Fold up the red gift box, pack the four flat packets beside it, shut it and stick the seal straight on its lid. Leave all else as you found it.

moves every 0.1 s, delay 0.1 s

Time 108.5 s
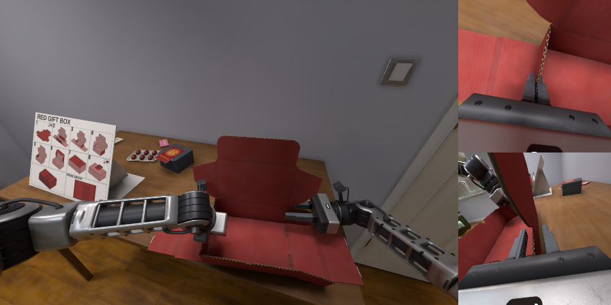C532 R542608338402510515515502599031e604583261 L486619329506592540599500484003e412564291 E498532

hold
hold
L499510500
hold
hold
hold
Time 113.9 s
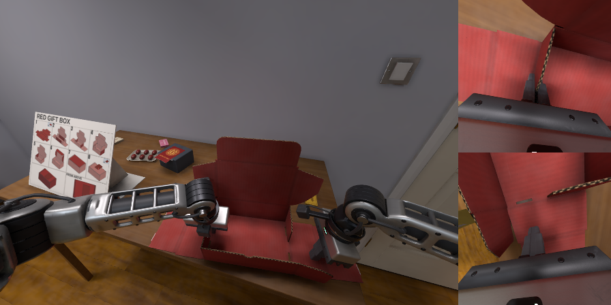C532 R557620307484599505516497599000e619561257 L486622330505596528599500485003e415564292 E498532

R507500456499500503500
R489501455500500502500
R474501467
R465500487
R472500508499500499500
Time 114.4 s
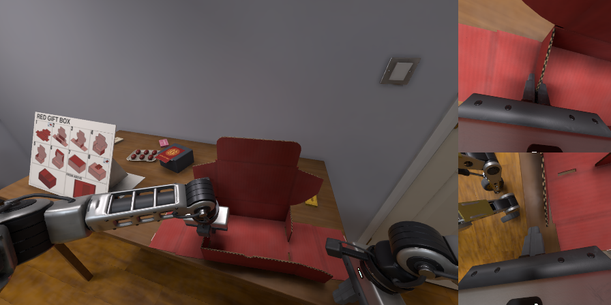C532 R557620286479598504516500599000e626549244 L486622330505596528599500485003e416564292 E498532

R490500524499500497500
R504501534499500494500
R507502539498500492500
R501501539497500493500
R491500537497500495500
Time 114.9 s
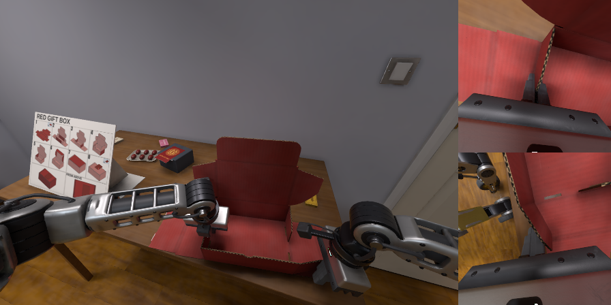C532 R552620298487599502516500599000e619563257 L486622330504596528599500485003e415564292 E498532

R481500532497500496500
R472501526496500497500
R466500516496500497500
R463500503497499497500
R463500491497499497500
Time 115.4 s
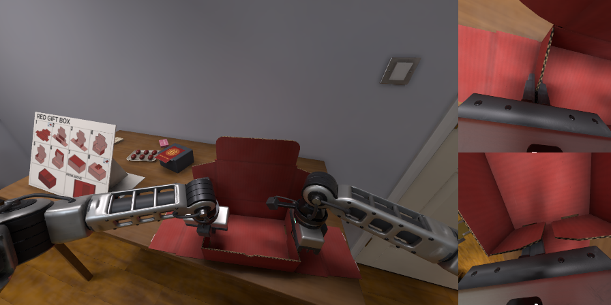C532 R541620313494600494516507598000e603572275 L486622330504596528599500485003e416564292 E498532

R467500480497500497500
R476500480498500498500
hold
R497501497
hold
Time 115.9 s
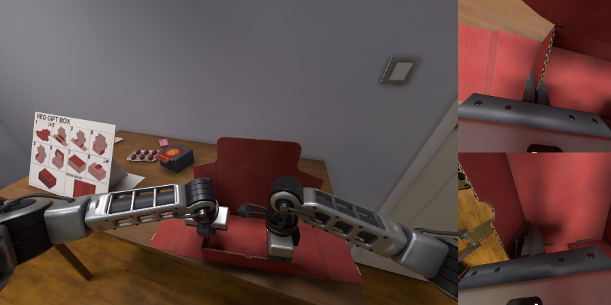C532 R527620306499600490516510598000e592577281 L486622330505596528599500484003e415564292 E498532

hold
R515501513503505504500
R532501524506511507500
R543500520506515509500
R543499508504517511500
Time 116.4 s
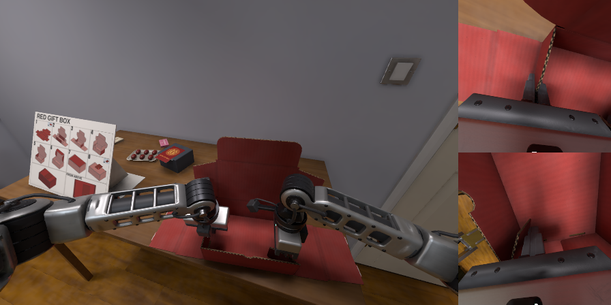C532 R533620311493600495523506597000e598575277 L486622330505596528599500484003e415564292 E498532

R540498500498520514500
R535497498493523517500
R532496498490525518500
R531495498489525518500
R532495498490524519500
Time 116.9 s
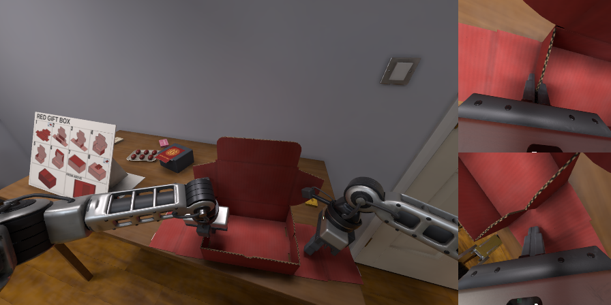C532 R554618312466594498555522580000e617565257 L486622330505596528599500484003e415564292 E498532

R532496499490524519500
R532498498490524518500
R533500497489524518500
R534501497489524518500
R534501497490525518500
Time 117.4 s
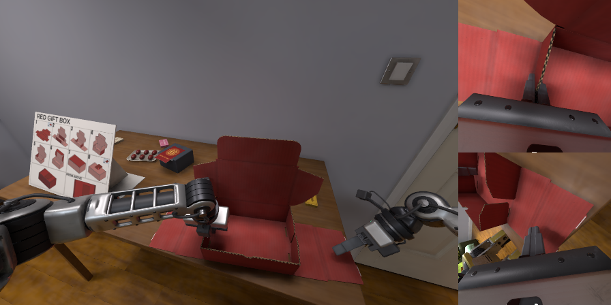C532 R571617311436576504570557543000e626552243 L486622330505596528599500484003e415564292 E498532

R534500497490525518500
R532500498491523517500
R520500500494514511500
hold
hold
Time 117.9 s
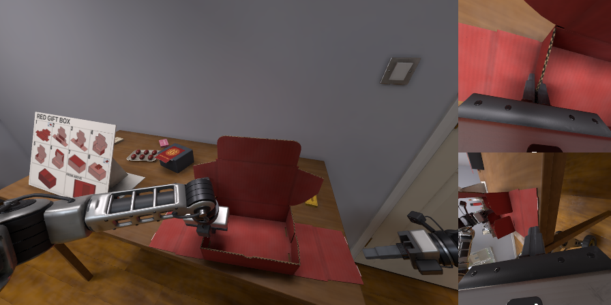C532 R588617309421557523560580505000e628544238 L486622330505596528599500484003e415564292 E498532

R499501500500500500500
hold
hold
R500500500 L499503500499500495507e492500496
R500500499500501500500 L499502500498500490500
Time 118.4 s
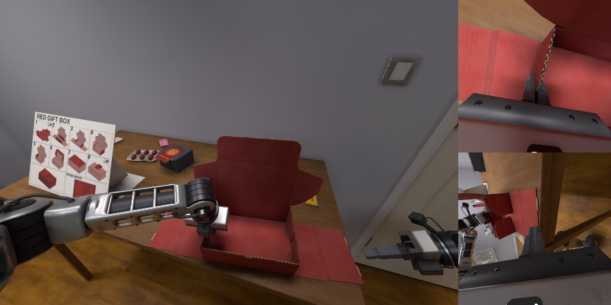C532 R588617309421557523559581505000e628544238 L486622330505596528599500484003e415564292 E498532

L499501500498500487500
R497500499 L499500500498500487500
R481500503 L500500500499500492500
R464500506 L500500500500500497507
R456500507
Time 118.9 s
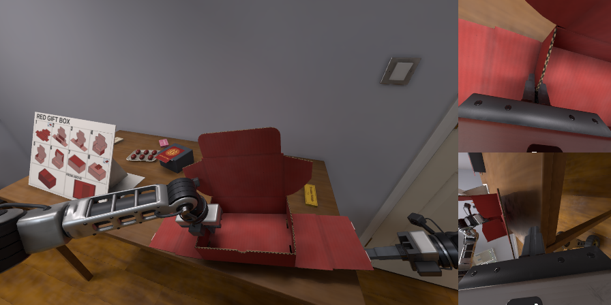C532 R585617309421557524559581504000e628543238 L486622330522594525597481485003e408565288 E498532

R457499507 L500500500500500500500
R464492506 L500501500500500503500
R472485505 L501501500501500506500
R476482504 L501501500501500508500
R475483504 L502501499501500508500
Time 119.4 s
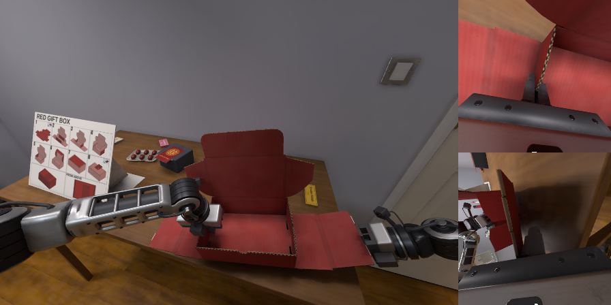C532 R564614313421557524559580504000e627548239 L486622330517595525598486485003e410564289 E498532

R473484505 L501502499501500508507
R474485504500500501540 L502502499501500508500
R484491503500500501540
R494497501500500500540
R499499500501500500536 L498501500500500502500
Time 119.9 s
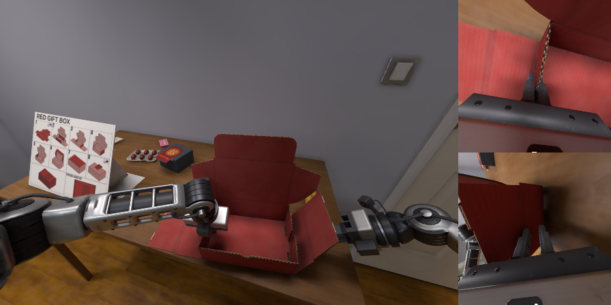C532 R552606315421557524559581504034e626550241 L486622330506596528599498484004e415563292 E498532

hold
hold
hold
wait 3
R500500499
hold
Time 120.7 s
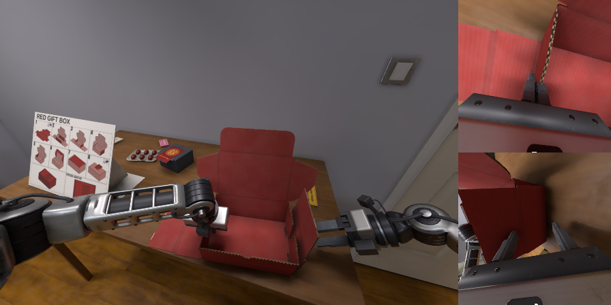C532 R552606315421556524559581504070e626550241 L486622330505596528599499484003e415563292 E498532

hold
hold
R487494499499500499500 L500501500500500501490
R475489498499500497500
R470491501500501493500
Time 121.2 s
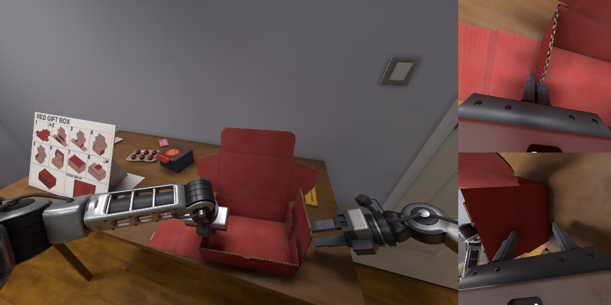C532 R549604314422558524560580504070e626550241 L486622330505596528599499484003e415563292 E498532

R472496505500502488500
R479500507500503485500
R486503507500504483500 L501501500500499501500
R492505507500504482500
R495506507500504481500
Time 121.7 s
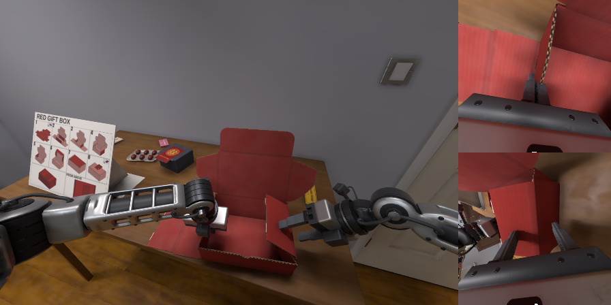C532 R538603317440575527578563500070e623557250 L486622330505596528599500484003e415563292 E498532

R497506507499505481500
R498507507499505481500
R498507507500505481500
R499508506500505481500
R500509507499506481500
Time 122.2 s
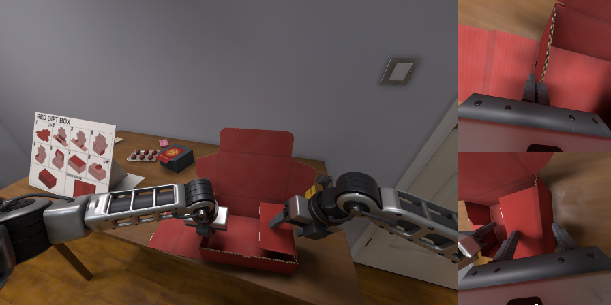C532 R536605320470590531594533493070e614565264 L486622330505596528599500484003e415563292 E498532

R501511507499506480500
R501513507499506480500
R502516505498506481486
R506524504498504486500
R511531502
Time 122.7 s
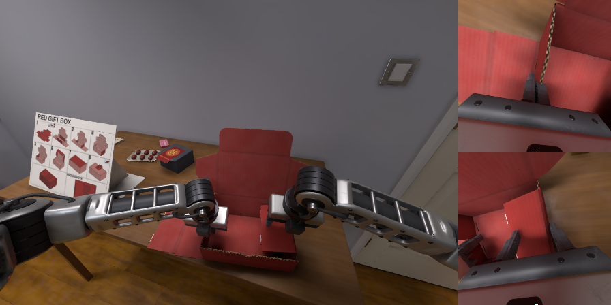C532 R535605323499594533599506485059e602570279 L486623331504596528599500485003e416564293 E498532

R512533502
R501502503499500500500 L501502502499500500500
hold
R500503502500500498500
L500502500500500500500
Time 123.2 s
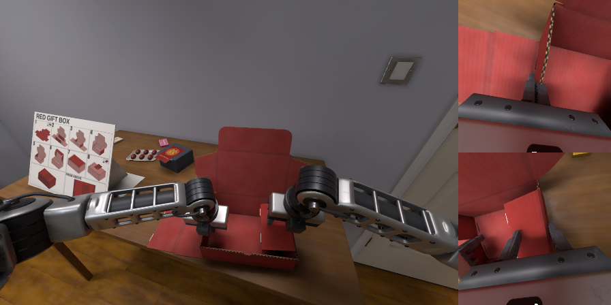C532 R535605323497594534599508485057e601569278 L485622331504596528599500485003e415563292 E498532

hold
R501505500
R502508501497500495500
R504511503495500491505 L500502500500500500517
R504511503495500492500
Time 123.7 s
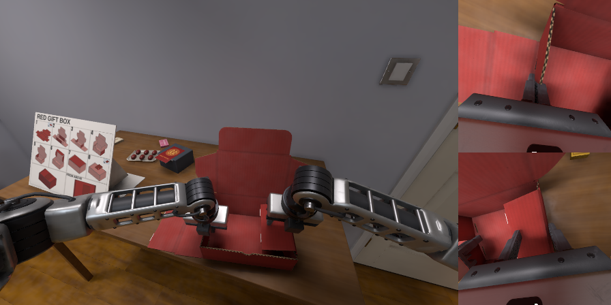C532 R535605324501594533599504485056e600570279 L486622331504596527599500485005e416563293 E498532

hold
R503512500498500497497 L501501501
L501500501501500500500
L500495502507500499500
L499489503514500498500
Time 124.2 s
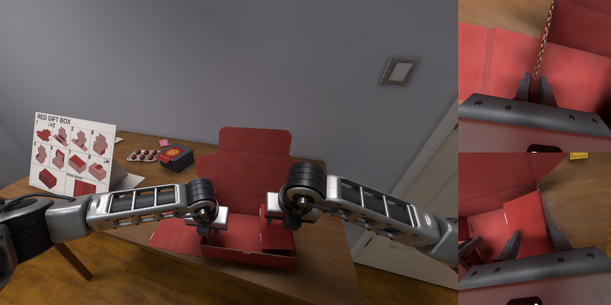C532 R535605324504595532599501486058e598569282 L486622331504596529599500485020e416563293 E498532

L499486504517500498500
L500486504517500498500
L500491503511500498500
hold
hold
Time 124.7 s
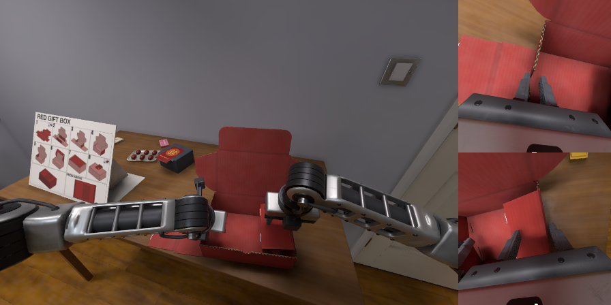C532 R535605325504595532599501486058e598569282 L485616332508585552599500485020e411564290 E498532

L501501501500500500480
hold
hold
hold
L501501501499500501500
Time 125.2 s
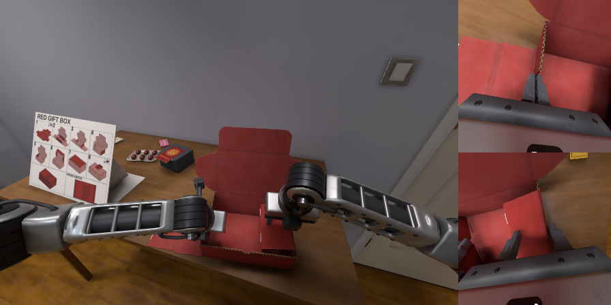C532 R535605324504595532599501486058e598569282 L485616332508585552599500485003e410564290 E498532

L501504502496499501500
L501508502493499502500
L501512502490499502500
L501515503488499502500
L501518504487499502500
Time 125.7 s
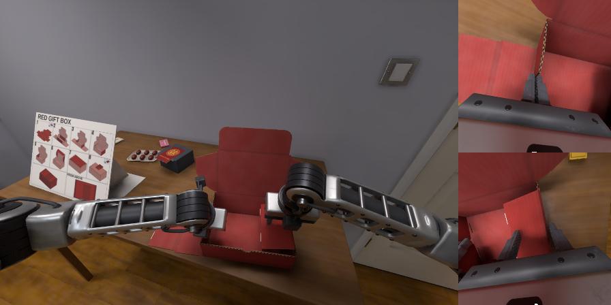C532 R535605325504595532599500485058e598570282 L486617333508588546599500485003e411563291 E498532

R503511499497500498500 L501519504488500502500
L500517504492500502500
hold
hold
hold
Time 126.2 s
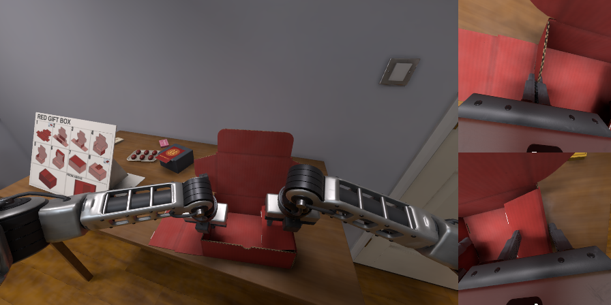C532 R536607325505595531599499485058e598570282 L486619333506594534599500484003e414563293 E498532

R503511503 L500512502498499501500
R504517506498500499496 L500512501496499501500
R506523507 L500512500495499501500
R508529505498501498491 L500512499493499501500
R509537504
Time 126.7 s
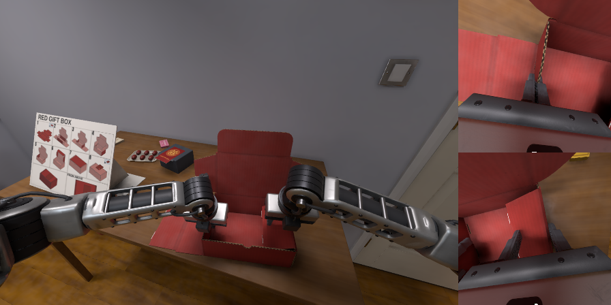C532 R536608326504595531599501486053e599570282 L486620334505594532599500485003e415563294 E498532

R509542504498501498483 L501512499495500501500
R507526502
R505513499500500499485
R507505500
R504503499499500500490
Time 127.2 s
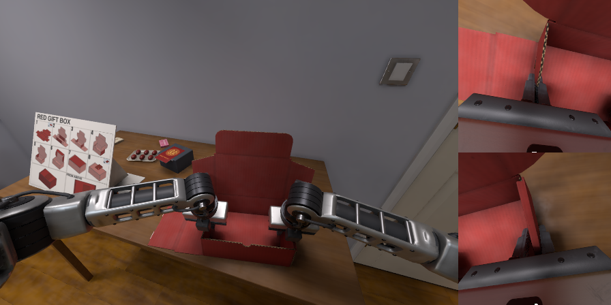C532 R540619326506595530599499485021e600573277 L485620333504596528599500485003e415562293 E498532

R506502499499500500490
R505501499500500499494
R505501500500500499495
hold
hold
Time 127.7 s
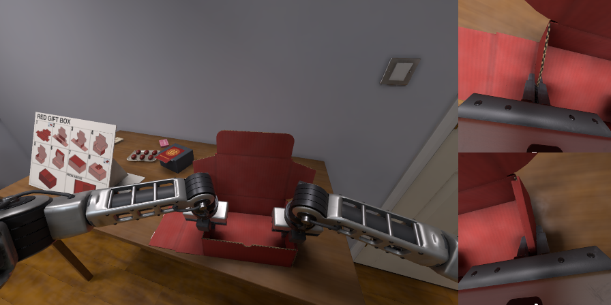C532 R542620326505595530599500486009e603572275 L486620333504596528599500485003e416562293 E498532

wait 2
R501503503500501498514
R501504504
R500504504500500499488
R500504502
R500507502
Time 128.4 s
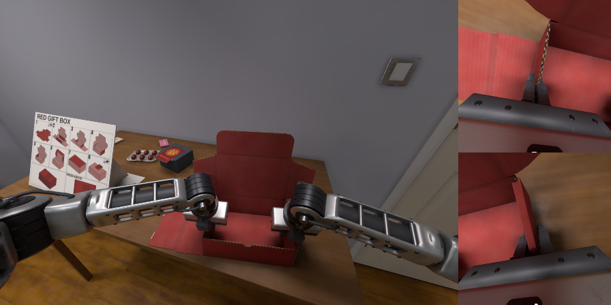C532 R542621326506595530599499486011e602573276 L486620333504596528599500485003e416562293 E498532

R500511501
R501513501
R501516501
R501518501500500499500
R501520501 L501508498
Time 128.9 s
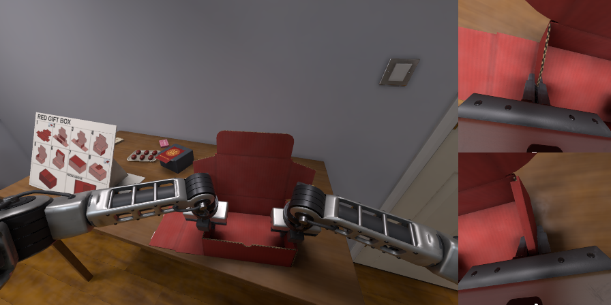C532 R542622327505595530599499485012e602573276 L486620333504596528599500485003e416563293 E498532

R502521502 L501505499
L501503499500500500532
R500502502500500500500 L501502502
hold
L500499502
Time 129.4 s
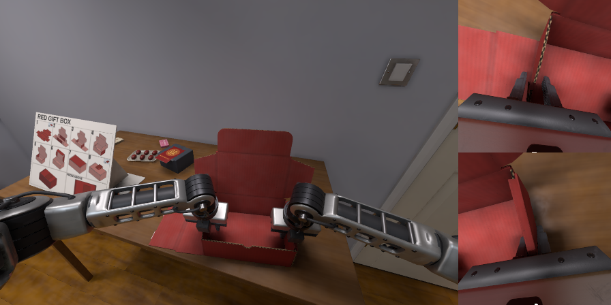C532 R542622326504597525599500485011e602573276 L485621333504596528599500485035e416563293 E498532

R501503500
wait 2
R500502500
R500501500
R500500500 L500500500
R500502502503499500500 L499482495
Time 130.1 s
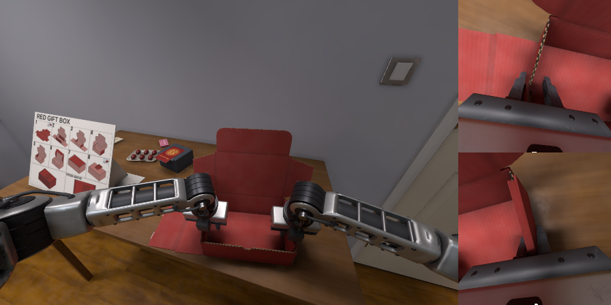C532 R541621326504596526599500485011e601573276 L485621333504596528599500485035e416562293 E498532

R499505505505499499500 L498457488
R499508504505499499500 L491450486499501496500
R499511503 L481459488497502491465
R500513501 L467477494494504483500
R500514501 L456495501492506475500
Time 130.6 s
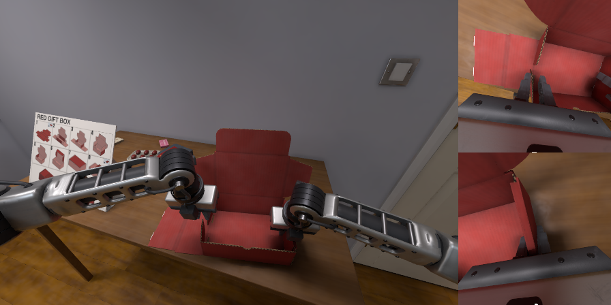C532 R541621328504595531599500486012e602573276 L480601328514596525598490483002e407556291 E498532

L450509508491507470500
R500514501502500499494 L450515513492507468500
R500513502502500500494 L451518516493506469500
R500513501502500500495 L451521515494506471500
R500513501502500499495 L455525511495506475500
